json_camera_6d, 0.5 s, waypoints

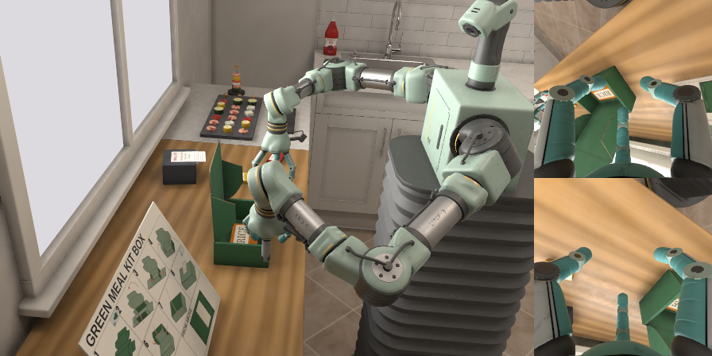R 23 -11 1672, -5 88 48, -13 47 -87, 93, tips 0 -55 147, 47 27 147, -47 27 147. L 2 154 1247, -1 61 79, -9 79 -61, 54, tips 0 35 147, 30 -18 147, -30 -17 146. Base. Camera 1765, 5 -88 -48
{"right": {"position": [0.023, -0.011, 1.672], "rotation": [0.991, 0.102, -0.091, -0.129, 0.469, -0.874], "gripper": 0.093, "thumb": [0.000, -0.055, 0.147], "index": [0.047, 0.027, 0.147], "middle": [-0.047, 0.027, 0.147]}, "left": {"position": [0.002, 0.154, 1.247], "rotation": [0.996, 0.081, -0.047, -0.093, 0.790, -0.606], "gripper": 0.054, "thumb": [0.000, 0.035, 0.147], "index": [0.030, -0.018, 0.147], "middle": [-0.030, -0.017, 0.146]}, "base": [0.000, 0.000, 0.000]}

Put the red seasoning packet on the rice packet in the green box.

{"right": {"position": [0.033, -0.095, 1.866], "rotation": [0.970, 0.154, -0.187, -0.238, 0.458, -0.857], "gripper": 0.094, "thumb": [0.000, -0.055, 0.147], "index": [0.048, 0.027, 0.147], "middle": [-0.048, 0.027, 0.147]}, "left": {"position": [0.002, 0.153, 1.248], "rotation": [0.996, 0.081, -0.047, -0.093, 0.790, -0.605], "gripper": 0.054, "thumb": [0.000, 0.036, 0.146], "index": [0.031, -0.018, 0.147], "middle": [-0.030, -0.017, 0.146]}, "base": [0.000, 0.000, 0.000]}
